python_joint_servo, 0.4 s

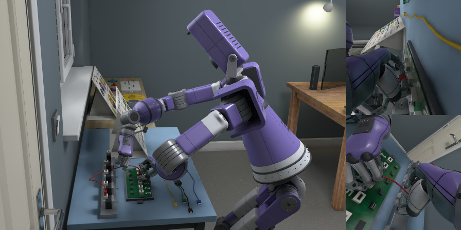R joints 99 9 -85 68 97 -53 -67, 532 129 73, 24 9 -97, -36 93 0, 13, tips 17 27 106, 17 67 108, 7 43 75, -10 40 66. L joints 91 50 -119 121 -42 -55 53, 474 103 34, 82 15 -55, -30 94 -18, 4, tips 19 -32 107, 22 -58 108, 7 -45 62, -10 -43 56. Torso joints 403. Base. Camera 0 1576 843, 20 -92 -32, -97 -22 3
right.servo_j([1.722, 0.153, -1.478, 1.182, 1.694, -0.930, -1.167])
right.gripper.move(0.013)
right.move_thumb(0.017, 0.027, 0.106)
right.move_index(0.017, 0.067, 0.108)
right.move_middle(0.007, 0.043, 0.075)
right.move_ring(-0.010, 0.040, 0.066)
left.servo_j([1.595, 0.878, -2.074, 2.106, -0.727, -0.955, 0.920])
left.gripper.move(0.004)
left.move_thumb(0.019, -0.032, 0.107)
left.move_index(0.022, -0.058, 0.108)
left.move_middle(0.007, -0.045, 0.062)
left.move_ring(-0.010, -0.043, 0.056)
torso.move(0.403)
base.move(0.000, 0.000, 0.000)

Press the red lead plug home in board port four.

right.servo_j([1.714, 0.151, -1.479, 1.174, 1.690, -0.925, -1.176])
right.move_ring(-0.010, 0.040, 0.065)
left.servo_j([1.590, 0.872, -2.075, 2.099, -0.729, -0.954, 0.923])
left.gripper.move(0.000)
left.move_thumb(0.022, -0.044, 0.102)
left.move_index(0.021, -0.047, 0.101)
